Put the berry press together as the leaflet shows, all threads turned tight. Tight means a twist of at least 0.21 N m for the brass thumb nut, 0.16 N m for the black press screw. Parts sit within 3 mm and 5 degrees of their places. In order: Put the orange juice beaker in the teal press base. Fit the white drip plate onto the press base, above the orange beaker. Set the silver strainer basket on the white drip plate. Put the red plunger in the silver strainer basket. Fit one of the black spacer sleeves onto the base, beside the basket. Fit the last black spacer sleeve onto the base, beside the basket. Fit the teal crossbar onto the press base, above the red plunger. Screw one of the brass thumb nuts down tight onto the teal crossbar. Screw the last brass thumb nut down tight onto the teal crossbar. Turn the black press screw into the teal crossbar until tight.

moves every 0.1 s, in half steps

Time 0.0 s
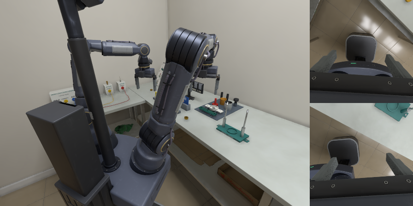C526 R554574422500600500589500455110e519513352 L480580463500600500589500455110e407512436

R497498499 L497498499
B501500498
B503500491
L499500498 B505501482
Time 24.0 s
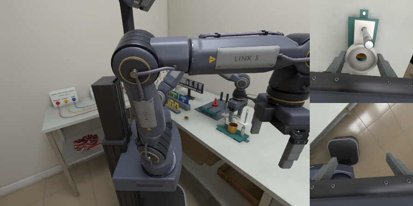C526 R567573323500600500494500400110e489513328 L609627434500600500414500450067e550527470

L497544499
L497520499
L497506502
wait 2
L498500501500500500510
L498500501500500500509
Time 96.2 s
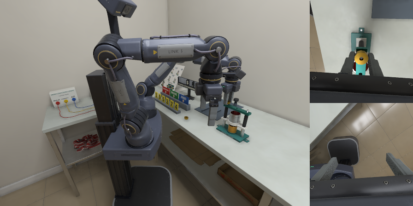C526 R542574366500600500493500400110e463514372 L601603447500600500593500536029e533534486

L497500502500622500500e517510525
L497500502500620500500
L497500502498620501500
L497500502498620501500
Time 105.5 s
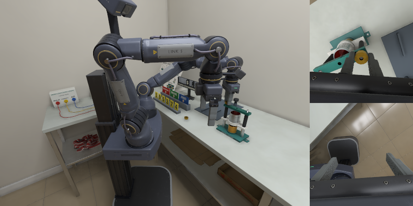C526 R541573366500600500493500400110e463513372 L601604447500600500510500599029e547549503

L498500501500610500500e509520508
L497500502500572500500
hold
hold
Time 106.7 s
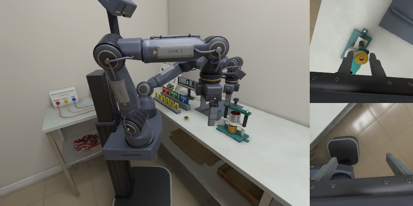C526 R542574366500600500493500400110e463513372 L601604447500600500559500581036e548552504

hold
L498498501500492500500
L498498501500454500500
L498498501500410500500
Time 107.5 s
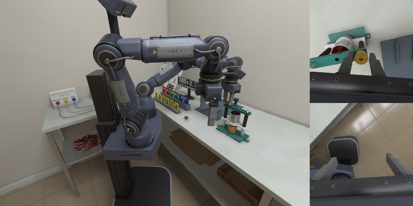C526 R541573366500600500493500400110e463513372 L601604447500600500478500597036e546548502

L498498501500384500500
L498498504500384500500
L498498501500382500500
L498498501500382500500
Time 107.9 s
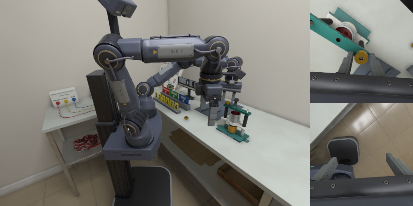C526 R542573366500600500493500400110e463513372 L601604447500600500408500539036e544545501

L498498501500382500500
L497498502500382500500
L497498502500384500500e495492491
L498498501500384500500
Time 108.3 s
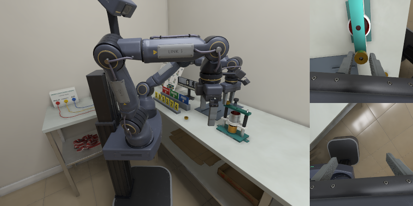C526 R542573366500600500493500400110e463513372 L601604447500600500410500456036e542542499

L498500501500386500500
L498498501500384500500
L497498502500382500500
L498498501500384500500
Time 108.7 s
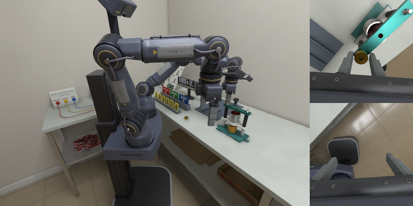C526 R542574366500600500493500400110e463513372 L601604447500600500473500404036e540540496

L498500501500384500500
L498498501500384500500e494494490
L497498502500382500500
L498498504500382500500
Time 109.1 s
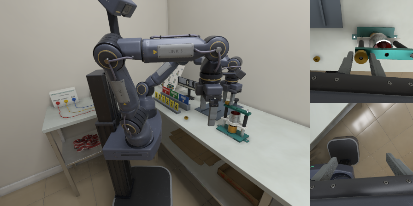C526 R542573366500600500493500400110e463513372 L601604447500600500554500416036e538538493

L498498501500384500500
L498498501500384500500
L498500501500384500500
L497498502499392498489
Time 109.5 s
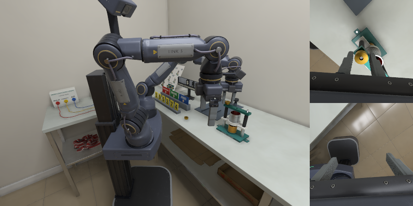C526 R542574366500600500493500400110e463513372 L601604447499600500599501485036e536536489

L497498502499432498500
L498498504500474500500
hold
hold
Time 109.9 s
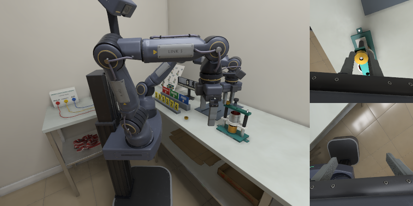C526 R542574366500600500493500400110e463513372 L601604447500600500599500516029e534535488

hold
hold
L498498501500500500495
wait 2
L498498501500546500500
L498500501500594500500e513512518
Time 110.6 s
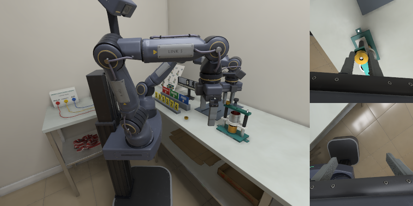C526 R542574366500600500493500400110e463513372 L601604447500600500600500505029e535535488

L498500501500618500500
L498500501500616500500
L498500501498616501500
L497500502498618501500
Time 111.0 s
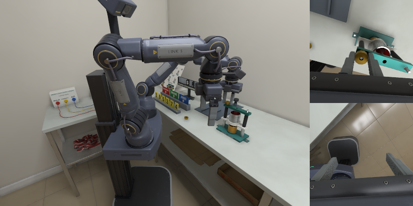C526 R542573366500600500493500400110e463513372 L601604447500600500562500421029e537537492

L497500502500616500500
L497500502500616500500
L497500502500616500500e514516517
L497500502500618500500
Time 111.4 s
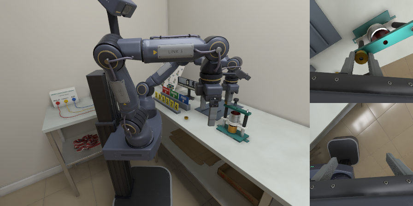C526 R542574366500600500493500400110e463513372 L601604447500600500482500402029e539539495

L498500501500618500500
L498500501500616500500
L498498501500616500507
L498498501498618501506
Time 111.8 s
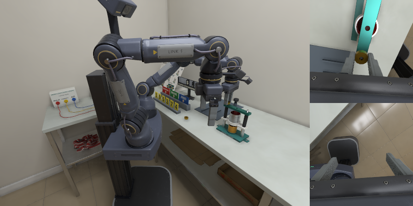C526 R542573366500600500493500400110e463514372 L601604447500600500414500448027e541542498

L498498501500616500500
L498498501500618500500e514518513
L498500501500618500500
L498500501500616500500
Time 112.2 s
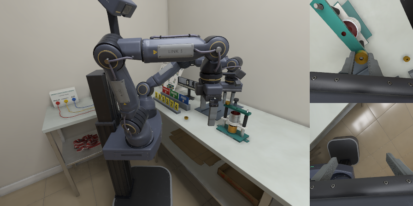C526 R542573366500600500493500400110e463513372 L601604447500600500402500520027e544545501

L498498501500616500500
L498498501500616500500
L497498502500614500500
L497498502500618500500e512520509
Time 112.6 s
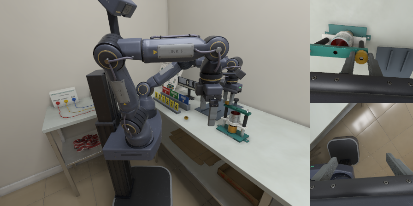C526 R542574366500600500493500400110e463513372 L601604447500600500458500591027e545547502

L497498502500616500500
L497498502500618500500
L497498502500618500500
L497498502500610500500
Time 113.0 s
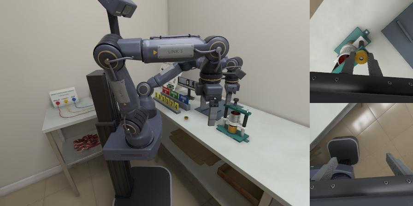C526 R542573366500600500493500400110e463514372 L601604447500600500530500595027e547550504

L497498502500572500500
L497498502500526500500
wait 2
L497498502500500500510
L497498502500500500508
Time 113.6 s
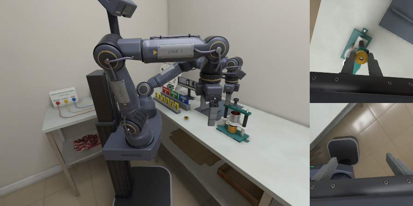C526 R542574366500600500493500400110e463514372 L601604447500600500559500581027e547551504

hold
hold
hold
hold
